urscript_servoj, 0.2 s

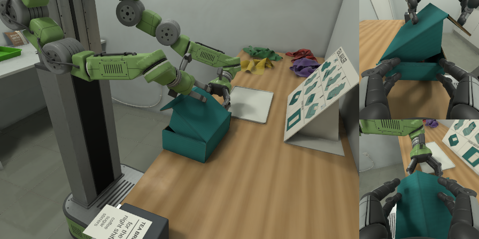R joints -7 -40 73 66 84 -101 49, 425 46 958, 10 81 -57, 99 -16 -4, 77, tips 18 -47 146, 18 47 146, -18 49 146, -18 -49 147. L joints 22 -9 61 20 104 -126 18, 460 121 867, 0 -91 -42, -100 0 -1, 80, tips 19 49 146, 18 -47 147, -18 -48 147, -18 47 147. Torso joints 755. Base. Camera 757 -690 1317, -40 76 -51, 88 48 2
servoj([-0.1212, -0.7021, 1.2784, 1.1468, 1.4690, -1.7541, 0.8624]) # right
rq_move(98) # right
set_thumb([0.018, -0.047, 0.146]) # right
set_index([0.018, 0.047, 0.146]) # right
set_middle([-0.018, 0.049, 0.146]) # right
set_ring([-0.018, -0.049, 0.147]) # right
servoj([0.3777, -0.1549, 1.0718, 0.3425, 1.8087, -2.1975, 0.3195]) # left
rq_move(93) # left
set_thumb([0.019, 0.049, 0.146]) # left
set_index([0.018, -0.047, 0.147]) # left
set_middle([-0.018, -0.048, 0.147]) # left
set_ring([-0.018, 0.047, 0.147]) # left
set_torso([0.755])
set_base([0.000, 0.000, 0.0000])

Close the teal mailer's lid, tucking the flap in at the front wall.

servoj([-0.1416, -0.7494, 1.2209, 1.2458, 1.3866, -1.6237, 0.6998]) # right
rq_move(134) # right
set_thumb([0.018, -0.040, 0.146]) # right
set_index([0.018, 0.035, 0.146]) # right
set_middle([-0.018, 0.046, 0.147]) # right
set_ring([-0.018, -0.043, 0.147]) # right
servoj([0.3758, -0.1554, 1.0597, 0.3445, 1.7979, -2.1828, 0.3121]) # left
rq_move(86) # left
set_thumb([0.017, 0.046, 0.146]) # left
set_index([0.018, -0.053, 0.146]) # left
set_ring([-0.018, 0.053, 0.147]) # left
set_base([0.000, 0.000, 0.0004])
